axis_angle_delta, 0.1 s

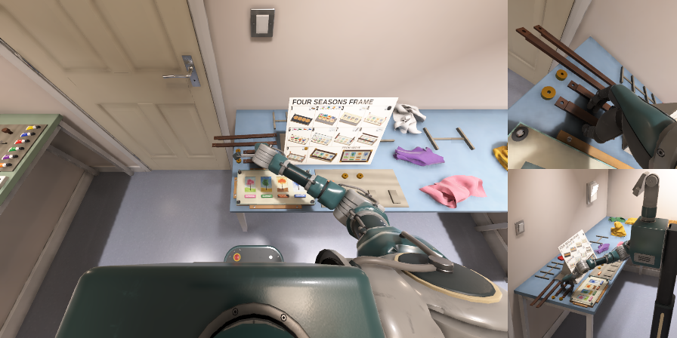R 540 -26 796, 0 0 -100, 100 0 0, 32, tips 15 23 125, 24 70 125, 7 70 125, -10 42 63, -22 40 56. Base. Head 0 62. Camera 118 -3 1494, 47 0 -88, 0 -100 0

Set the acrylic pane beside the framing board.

position: 0.0 0.0 0.1; gripper: 3.2; thumb: 0.0 -0.1 0.0; index: 0.0 0.0 0.0; middle: 0.0 0.0 0.0; ring: 0.0 -0.1 0.2; little: 0.0 0.0 0.3
